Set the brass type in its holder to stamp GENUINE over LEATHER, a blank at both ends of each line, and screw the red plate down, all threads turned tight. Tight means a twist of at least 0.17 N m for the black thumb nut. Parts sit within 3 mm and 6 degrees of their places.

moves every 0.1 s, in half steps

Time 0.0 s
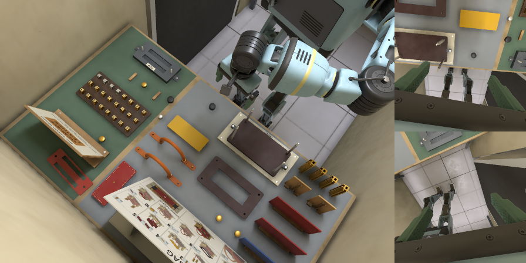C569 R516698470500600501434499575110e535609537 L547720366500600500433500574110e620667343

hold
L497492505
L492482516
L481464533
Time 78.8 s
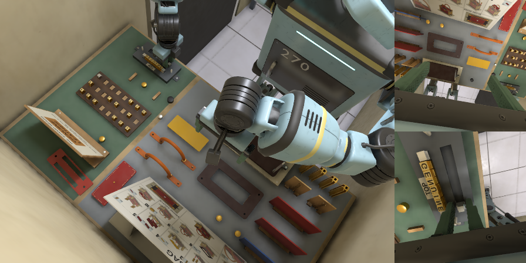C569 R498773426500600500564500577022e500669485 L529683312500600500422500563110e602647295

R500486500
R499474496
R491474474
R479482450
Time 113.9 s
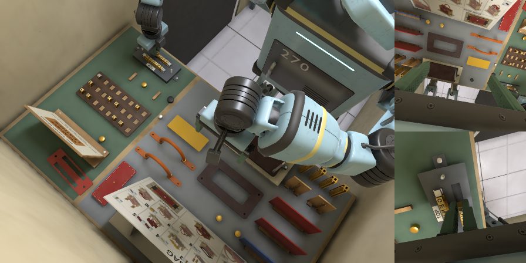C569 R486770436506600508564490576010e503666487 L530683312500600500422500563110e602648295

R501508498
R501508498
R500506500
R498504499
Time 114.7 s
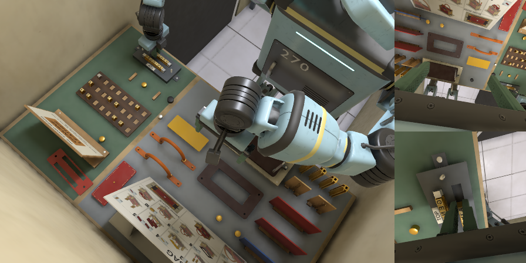C569 R486773435503600504564495577010e503667487 L529683312500600500422500563110e602648295

R502502501490500507500
R502502501495500505500
hold
hold
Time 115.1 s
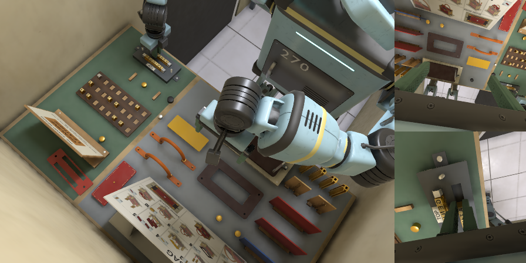C569 R487773435500600500564500577010e504665488 L529683312500600500422500563110e602648295

hold
R500500500500500500512
hold
hold
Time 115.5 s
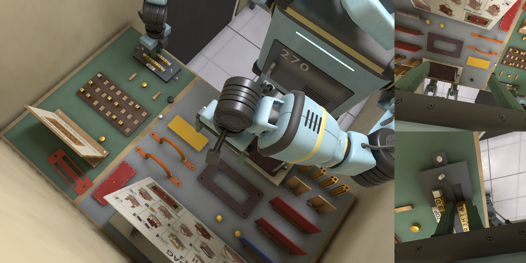C569 R487773435500600500564500577022e504665489 L529683312500600500422500563110e602648295

hold
R500490500
R498474499
R485470487
R459478468
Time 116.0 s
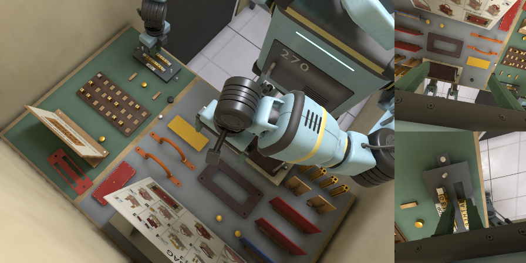C569 R485769434500600500564500577022e505664489 L530683312500600500422500563110e602648295

R435490452
R419496440
R414498436
R414500436
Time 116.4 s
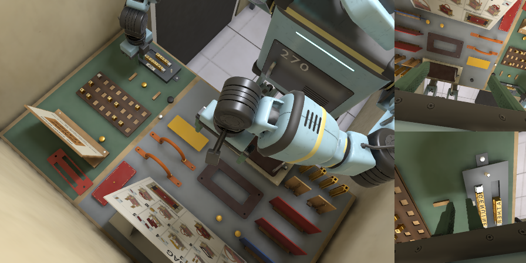C569 R469768422500600500564500577022e497672481 L529683312500600500422500563110e602648295

R412500435
R412498435
R414498436
R414500436e466534422
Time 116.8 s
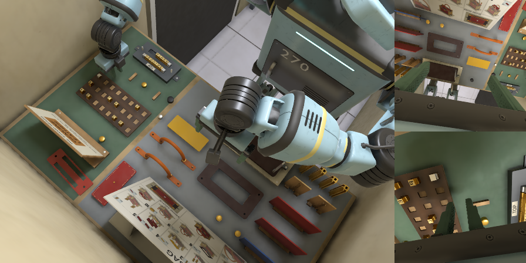C569 R449768408500600500564500577022e488682467 L529683312500600500422500563110e602648295

R414500436500500500500e469528412
R412498435
R426504446
R441506458499500502500
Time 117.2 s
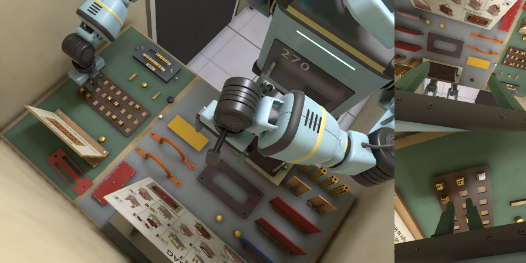C569 R431768394501600501564499577022e482689446 L529683312500600500422500563110e602647295

R460512474
R480522488
R495522496
R498512501
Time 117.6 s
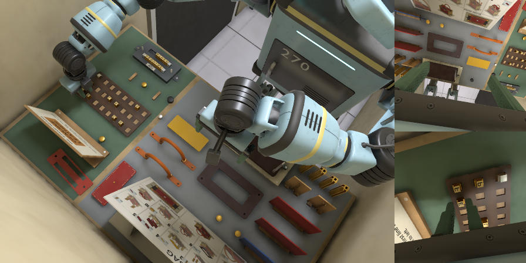C569 R426771390500600500564500577022e482692437 L529683312500600500422500563110e602647295

hold
hold
hold
R500508500
R500516500
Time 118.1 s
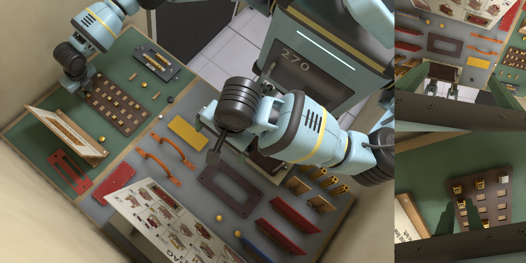C569 R426772391500600500564500577022e482693437 L529683312500600500422500563110e602647295

R500516500
R500512500
R499506502
hold
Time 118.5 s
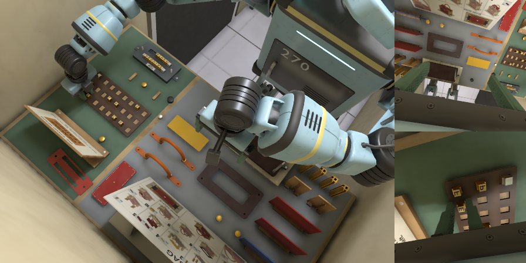C569 R426775391500600500564500577022e482694436 L529683312500600500422500563110e602647295

R500500500
R500500500500500500478
hold
R500500500
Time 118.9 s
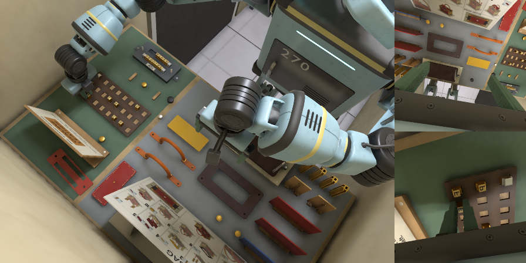C569 R426775391500600500564500577010e482694436 L529683312500600500422500563110e602647295

hold
R500498500
R500486500
R502472501
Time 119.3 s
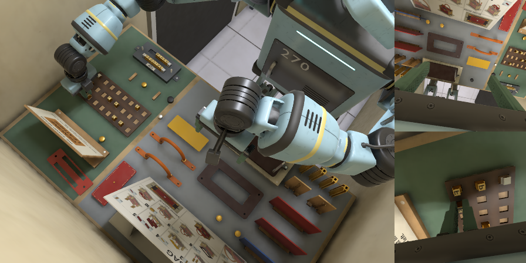C569 R426773391500600500564500577010e482693437 L529683312500600500422500563110e602647295

R510462509
R524462519
R545476538501500498500
R566492554503500497500
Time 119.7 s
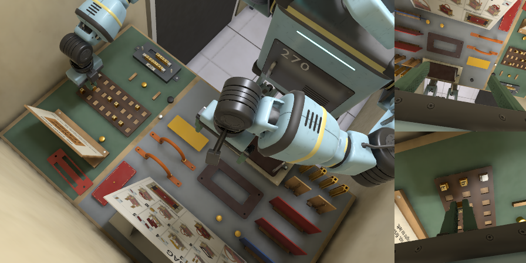C569 R433767397500600501564499577010e483689448 L529683312500600500422500563110e602647295

R576498561504500495500
R579500564504500495500
R578500564503500497500
R579500564503500497500
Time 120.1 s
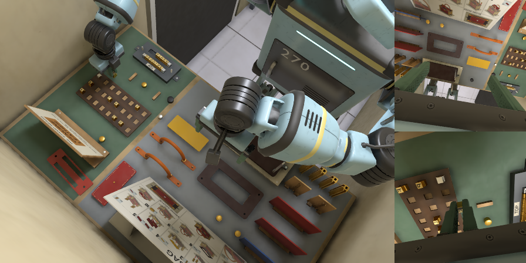C569 R450766411502600503564496577010e488682466 L529683312500600500422500563110e602647295

R579500564503500497500
R579502564505500495500
R579502564
R578500564503500497500
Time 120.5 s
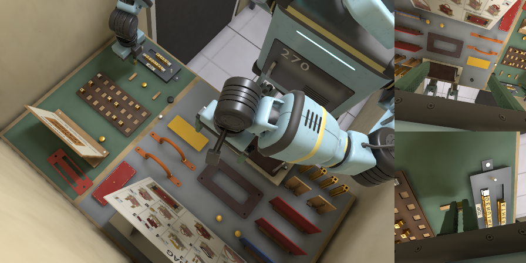C569 R468766425504600506564493576010e495673479 L529683312500600501422500563110e602647295

R576498561503500497500e537464544
R573500558503500497500e540472543
R556504545503500497500e529478529
R539510532
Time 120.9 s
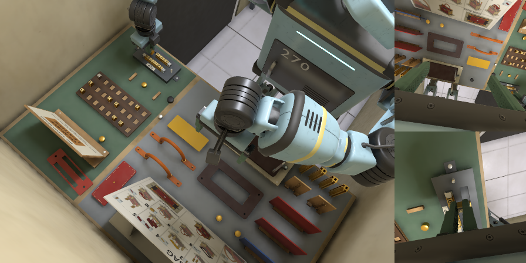C569 R482767436506599508564490576010e503666488 L530683312500600500422500563110e602648295

R522518519
R509522507
R502516501
hold
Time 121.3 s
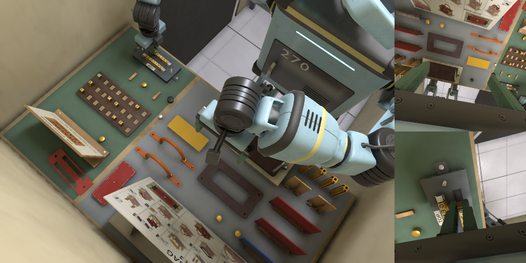C569 R484770438507599508564490576010e503666488 L529683312500600500422500563110e602647295

hold
hold
R498504499
R498508499500502500500
R500508500
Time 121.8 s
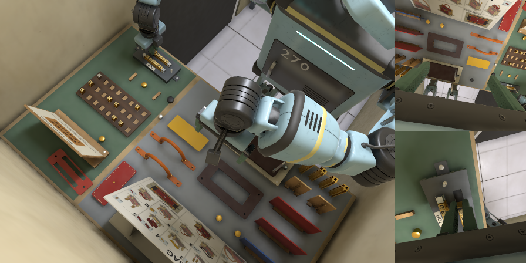C569 R484771438507599508564489576010e503666487 L529683312500600500422500563110e602647295

R500506500
R499504498
R497504497
R499504498495500503500
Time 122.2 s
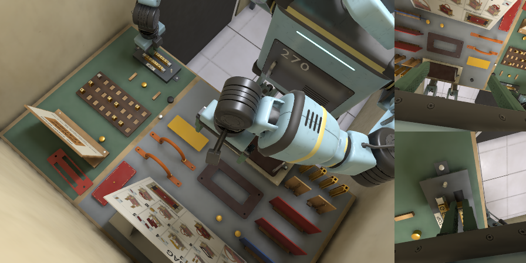C569 R484773437507599508564490576010e502667487 L529683312500600500422500563110e602647295

R502504499491500508500
R502504501489500509500
R502504501489500509500
hold
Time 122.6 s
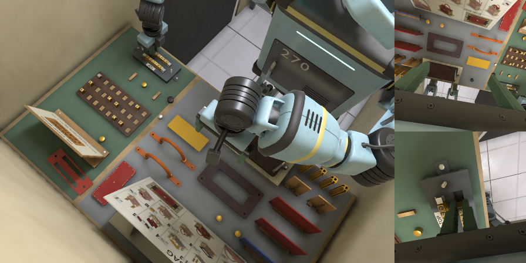C569 R484773437500600500565500576010e505665489 L530683312500600500422500563110e602647295

hold
hold
R500500500500500500512
hold
hold
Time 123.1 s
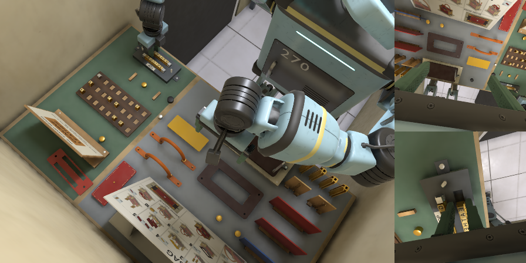C569 R484773437500600500565500576022e505665489 L529683312500600500422500563110e602647295

hold
R500492500
R500476500
R488470484
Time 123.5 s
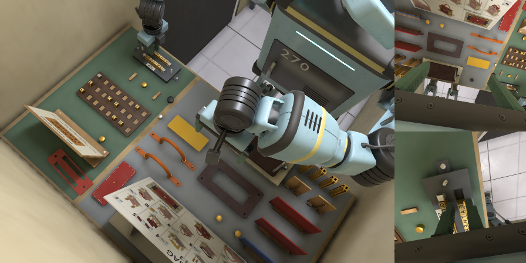C569 R484770437500600500565500576022e506663490 L529683312500600500422500563110e602647295

R468478460
R449490438
R437496422
R432498416
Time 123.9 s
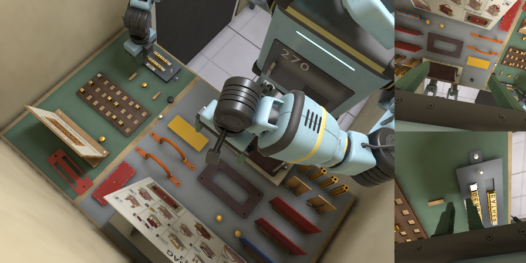C569 R472768422500600500565500576022e499670484 L529683312500600500422500563110e602647295

R433498414
R432498416
R432500416
R434500417e462536423
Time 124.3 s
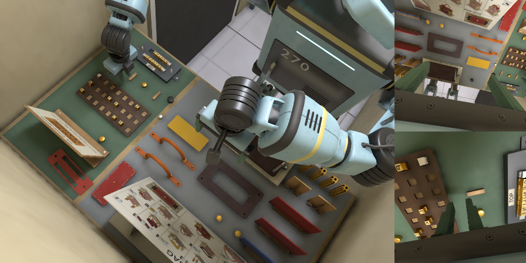C569 R457768404500600500565500576022e490681469 L529683312500600500422500563110e602647295

R434498417e465532417
R442500427
R457506446
R473512465
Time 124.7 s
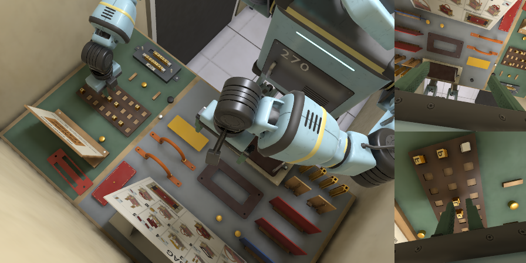C569 R446769390500600500565500576022e484687453 L529683312500600500422500563110e602648295

R486522484
R495524496
hold
R500502500498500499500
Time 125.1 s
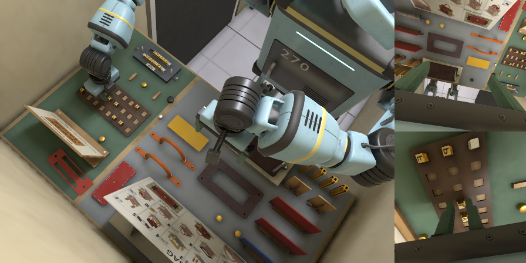C569 R445772388500600500565500576022e483689449 L529683312500600500422500563110e602648295

hold
hold
R500508500
R500514500
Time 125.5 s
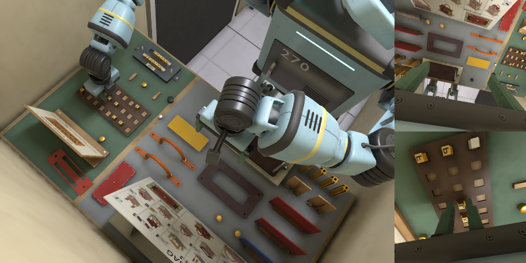C569 R445773388500600500565500576022e483690449 L529683312500600500422500563110e602648295

R502516501
R500512500
R500506500
R500502500
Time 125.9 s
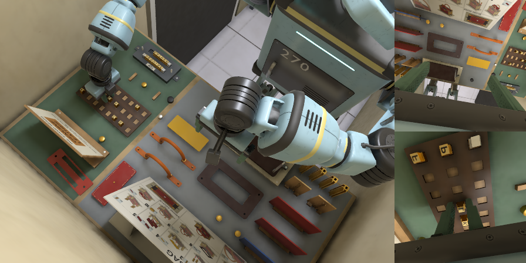C569 R445775388500600500565500576022e483691448 L529683312500600500422500563110e602648295

R500500500500500500478
hold
hold
hold
R500498500
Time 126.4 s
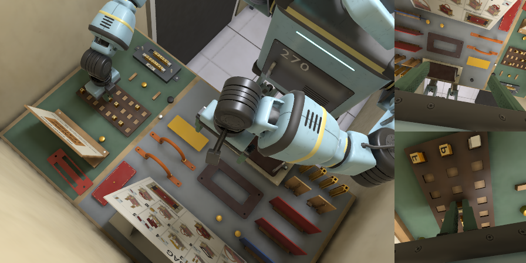C569 R445775388500600500565500576010e483691448 L529683312500600500422500563110e602648295

R500486500
R501472502
R507462510
R518462526502498499500
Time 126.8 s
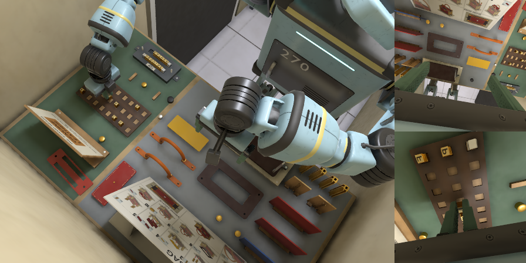C569 R445770389500600500565500576010e483688451 L529683312500600500422500563110e602648295

R534476549503498497500
R549492568503500497500
R557500579503502497500
R558500581505500497500
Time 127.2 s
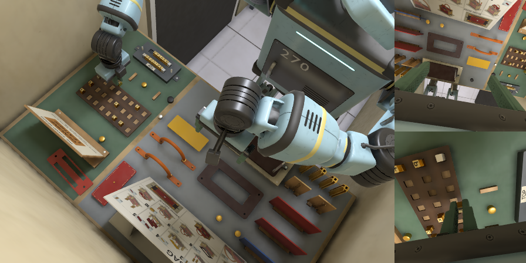C569 R455767403501600502565498576010e488683465 L529683312500600500422500563110e602648295

R557500583505500495500
R558500581
R558500581503500497500
R558498581505500497500
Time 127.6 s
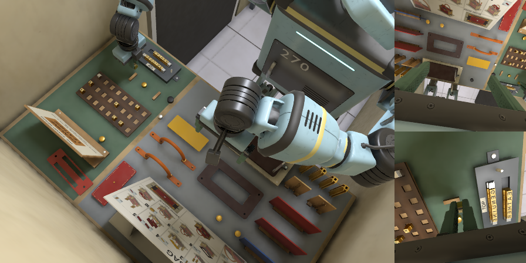C569 R468767421504600505564494576010e495674479 L529683312500600500422500563110e602648295

R557498579504500495500e540460549
R553500576504500495500e540466543
R539504559
R530514542
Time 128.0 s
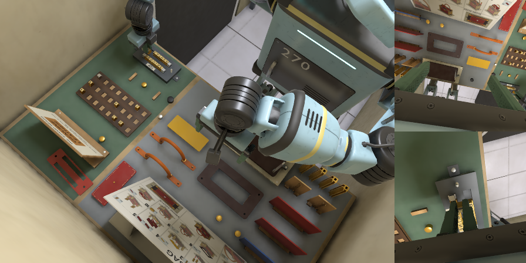C569 R480767437506600507564490576010e504666488 L530684312501600501422500563110e602648295

R515516521502500499500
R506522508
hold
R500504500
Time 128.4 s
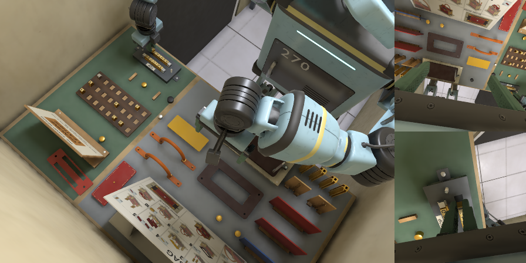C569 R482770440507599508564489576010e504666488 L529683312500600500422500563110e602647295

hold
R500500500
hold
R501504498
R501508498
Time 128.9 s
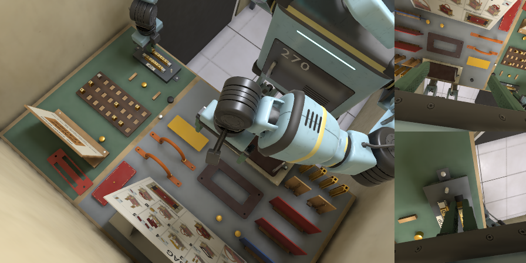C569 R482771440507599508564489576010e503666488 L529683312500600500422500563110e602647295

R500508500
R500506500
R499504498499500502500
R497504497498500501500
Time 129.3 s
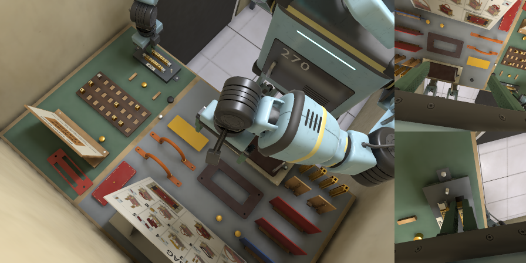C569 R482772439506599508564490576010e503667487 L529683312500600500422500563110e602647295

R501504498495500505500
R502504501491500508500
R502504501490500507500
R502504501491500508500
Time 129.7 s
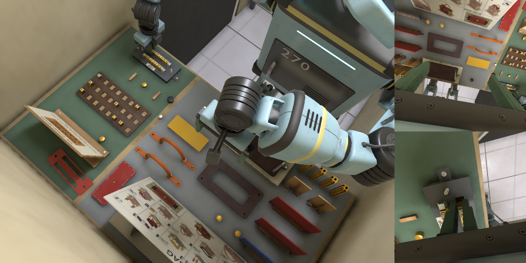C569 R482773439501600502564498576010e504665489 L529683312500600500422500563110e602647295

R502502501495500505500
hold
hold
R500500500500500500512
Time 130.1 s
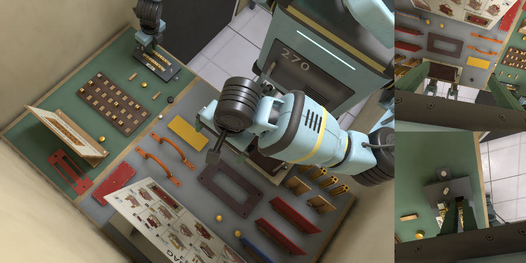C569 R482773439500600500564500576010e505664489 L529683312500600500422500563110e602647295

hold
hold
hold
R500498500
R500486500
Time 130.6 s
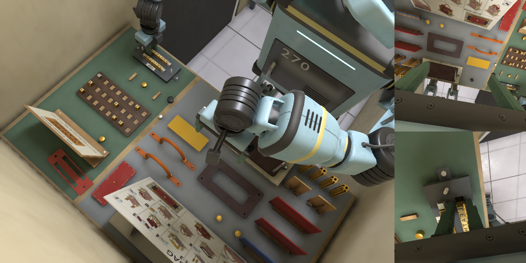C569 R482773440500600500564500577022e505664489 L529683312500600500422500563110e602647295

R495474496
R475474485
R451480474
R430490461
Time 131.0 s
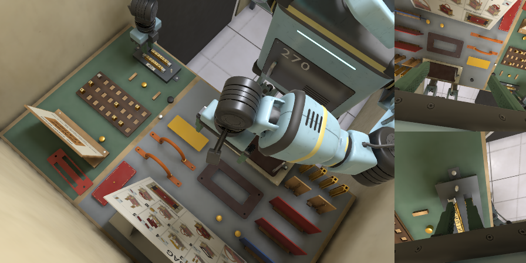C569 R477768436500600500564500576022e505664489 L530683312500600500422500563110e602647295

R418496454
R414498451
R414500451
R414500451
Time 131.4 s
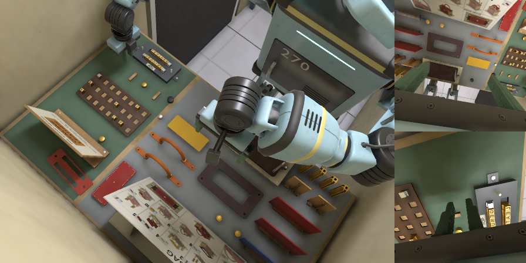C569 R458768426500600500564500576022e496673480 L529683312500600500422500563110e602647295

R414498451
R416498451
R421500455
R437504465
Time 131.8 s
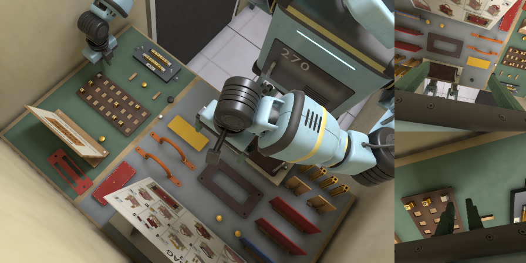C569 R439768415500600500564499576022e488682466 L529683312500600500422500563110e602647295

R457510477499500502500e483514458
R479518488
R491522495
R498516501
